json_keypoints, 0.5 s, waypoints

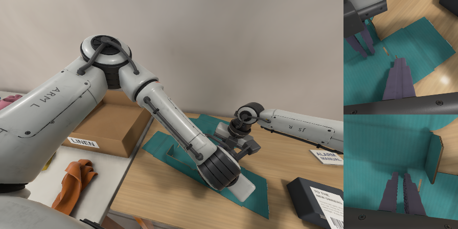R 512 -62 33, -2 15 -99, -18 -97 -15, 12. L 406 -95 88, 47 -33 -82, -58 -82 0, 0. Base. Camera 150 31 510, 74 28 -61, 36 -93 0
{"right": {"points": [514.0, -80.5, 151.0, 514.8, -46.6, 34.9, 509.2, -77.3, 30.2]}, "left": {"points": [350.0, -55.9, 186.0, 400.3, -103.6, 87.6, 411.9, -87.3, 87.6]}, "base": [0.0, 0.0, 0.000]}

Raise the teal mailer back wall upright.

{"right": {"points": [603.4, -106.5, 169.2, 608.6, -97.1, 49.3, 605.1, -116.8, 49.3]}, "left": {"points": [348.5, -55.4, 180.8, 397.1, -102.4, 81.1, 408.8, -85.9, 81.1]}, "base": [-0.2, 0.0, 0.000]}
